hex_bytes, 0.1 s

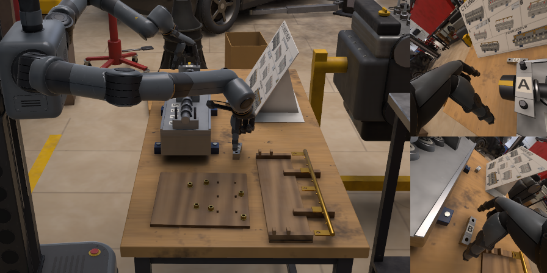R 111 808 1596, -1 100 0, 27 0 96, 71, tips 17 -13 122, 29 105 124, 6 44 75, -13 41 67. L -73 719 2069, -1 100 0, -77 0 -64, 69, tips 17 13 122, 29 -101 125, 6 -44 75, -13 -40 66. Base. Camera 865, 0 45 89, 100 0 0

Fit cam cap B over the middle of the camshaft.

7FA7FC86C80080080043380080080080080080080080080080080080080080080080080080048C800800800800800800800800800800800800800800800
